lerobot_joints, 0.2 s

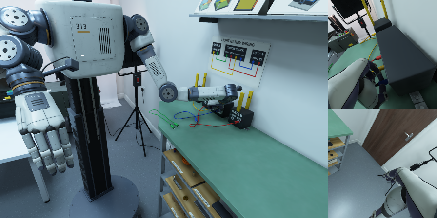R joints 40 65 -41 136 -135 84 -122, 455 -253 261, 0 0 -100, 100 0 0, 96, tips 15 -12 123, 21 106 124, 4 106 125, -13 107 122, -28 104 102. L joints 25 14 46 69 -49 -105 122, 336 631 30, 1 25 -97, 99 -13 -2, 1, tips 17 -35 106, 19 -57 108, 7 -45 62, -10 -43 56, -22 -42 51. Torso joints 843. Base. Camera 860 -307 546, -65 61 -45, 67 74 5
{"right_j1.pos": 39.6, "right_j2.pos": 65.2, "right_j3.pos": -41.5, "right_j4.pos": 135.6, "right_j5.pos": -134.5, "right_j6.pos": 84.4, "right_j7.pos": -122.1, "right_grip.pos": 100, "right_thumb_x.pos": 14.9, "right_thumb_y.pos": -12.0, "right_thumb_z.pos": 123.1, "right_index_x.pos": 21.1, "right_index_y.pos": 105.6, "right_index_z.pos": 124.2, "right_middle_x.pos": 3.9, "right_middle_y.pos": 106.3, "right_middle_z.pos": 125.3, "right_ring_x.pos": -12.6, "right_ring_y.pos": 106.7, "right_ring_z.pos": 121.6, "right_little_x.pos": -28.2, "right_little_y.pos": 104.4, "right_little_z.pos": 102.2, "left_j1.pos": 24.5, "left_j2.pos": 13.7, "left_j3.pos": 46.1, "left_j4.pos": 68.8, "left_j5.pos": -48.6, "left_j6.pos": -105.0, "left_j7.pos": 122.3, "left_grip.pos": 1, "left_thumb_x.pos": 17.0, "left_thumb_y.pos": -35.0, "left_thumb_z.pos": 105.8, "left_index_x.pos": 19.4, "left_index_y.pos": -56.7, "left_index_z.pos": 107.9, "left_middle_x.pos": 6.6, "left_middle_y.pos": -45.4, "left_middle_z.pos": 62.2, "left_ring_x.pos": -10.2, "left_ring_y.pos": -43.5, "left_ring_z.pos": 55.5, "left_little_x.pos": -22.1, "left_little_y.pos": -42.3, "left_little_z.pos": 50.5, "t1.pos": 842.8, "forward.pos": 0.0, "left.pos": 0.0, "turn_left.pos": 0.0}

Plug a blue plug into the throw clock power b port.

{"right_j1.pos": 39.8, "right_j2.pos": 64.9, "right_j3.pos": -41.6, "right_j4.pos": 135.6, "right_j5.pos": -134.6, "right_j6.pos": 84.8, "right_j7.pos": -122.0, "right_grip.pos": 100, "right_thumb_x.pos": 14.9, "right_thumb_y.pos": -12.0, "right_thumb_z.pos": 123.1, "right_index_x.pos": 21.1, "right_index_y.pos": 105.6, "right_index_z.pos": 124.3, "right_middle_x.pos": 3.9, "right_middle_y.pos": 106.3, "right_middle_z.pos": 125.3, "right_ring_x.pos": -12.6, "right_ring_y.pos": 106.7, "right_ring_z.pos": 121.6, "right_little_x.pos": -28.2, "right_little_y.pos": 104.3, "right_little_z.pos": 102.2, "left_j1.pos": 25.4, "left_j2.pos": 14.7, "left_j3.pos": 46.3, "left_j4.pos": 67.0, "left_j5.pos": -48.6, "left_j6.pos": -104.6, "left_j7.pos": 122.8, "left_grip.pos": 0, "left_thumb_x.pos": 21.0, "left_thumb_y.pos": -53.1, "left_thumb_z.pos": 94.8, "left_index_x.pos": 22.5, "left_index_y.pos": -38.7, "left_index_z.pos": 95.9, "left_middle_x.pos": 6.6, "left_middle_y.pos": -45.4, "left_middle_z.pos": 63.2, "left_ring_x.pos": -10.3, "left_ring_y.pos": -43.7, "left_ring_z.pos": 55.2, "left_little_x.pos": -21.6, "left_little_y.pos": -41.9, "left_little_z.pos": 51.0, "t1.pos": 842.9, "forward.pos": 0.0, "left.pos": 0.0, "turn_left.pos": 0.0}
